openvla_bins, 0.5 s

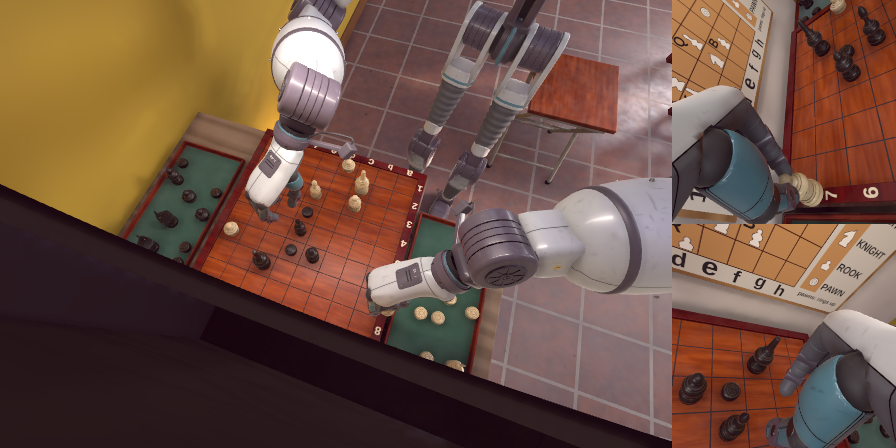R -114 -33 679, 2 38 92, -77 60 -23, 14, tips 21 34 153, 23 82 155, 9 54 92. L 102 155 614, 3 58 82, 99 -10 3, 0, tips 21 -44 153, 24 -73 155, 9 -55 84. Base. Camera 754, -1 -38 -93

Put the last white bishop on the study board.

62 100 141 128 128 128 31 128 128 128 128 128 128 128 128 128 86 44 129 128 128 128 0 128 128 128 128 128 128 128 128 128 128 128 128
